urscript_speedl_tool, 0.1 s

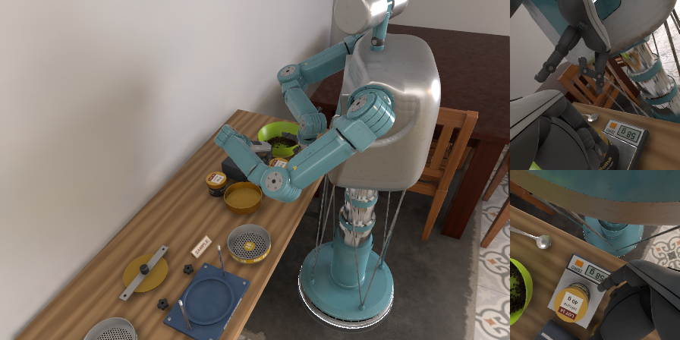R 87 838 1090, -58 46 67, 42 87 -24, 72, tips 15 -12 123, 15 105 124, 7 44 74. L -12 885 1045, 14 99 5, -82 14 -55, 0, tips 21 -44 80, 17 -47 124, 6 -44 75. Base. Camera 1076, -4 65 76, 100 6 0

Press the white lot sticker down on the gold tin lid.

speedl(in_tool([0.000, 0.000, 0.000, 0.00, 0.00, 0.00]), a=5) # right
rq_move(64) # right
set_thumb([0.000, 0.000, 0.000]) # right
set_index([0.000, 0.000, 0.000]) # right
set_middle([0.000, 0.000, 0.000]) # right
speedl(in_tool([0.082, 0.125, -0.067, 0.00, 0.00, 0.00]), a=5) # left
rq_move(255) # left
set_thumb([0.000, 0.000, 0.000]) # left
set_index([0.000, 0.000, 0.000]) # left
set_middle([0.000, 0.000, 0.000]) # left
set_base([0.000, 0.000, 0.00])
